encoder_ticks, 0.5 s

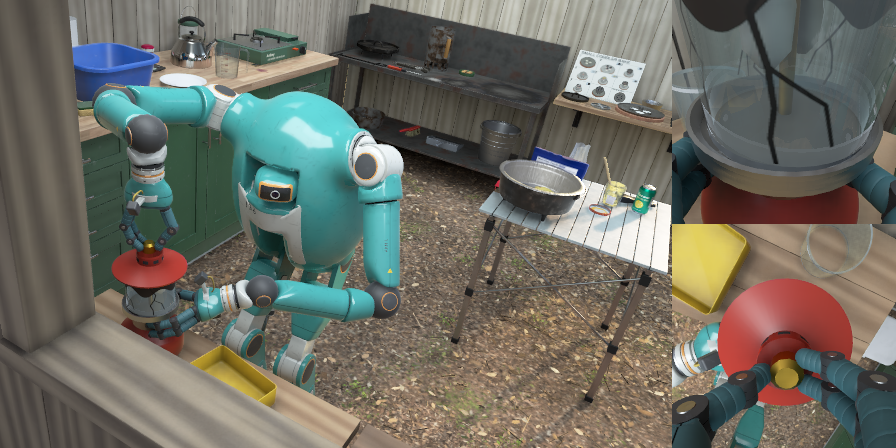R joints 114 37 -71 76 99 -98 128, 524 -22 272, -1 -1 -100, 45 -90 0, 18, tips 0 -18 145, 12 17 146, -12 18 146. L joints 32 28 -32 109 -143 29 -96, 517 -17 87, 62 -74 -26, -77 -64 0, 74, tips 0 44 145, 12 -45 147, -12 -49 147. Torso joints 445. Base. Camera 1249 728 912, -79 -38 -48, -49 86 13
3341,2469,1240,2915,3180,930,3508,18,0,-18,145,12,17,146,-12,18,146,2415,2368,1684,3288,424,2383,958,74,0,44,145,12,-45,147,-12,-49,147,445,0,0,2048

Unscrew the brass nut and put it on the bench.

3323,2467,1267,2921,3158,917,2802,3,0,-5,140,12,7,143,-12,9,143,2414,2369,1682,3283,429,2378,958,60,0,22,142,12,-25,145,-12,-32,146,446,0,0,2048
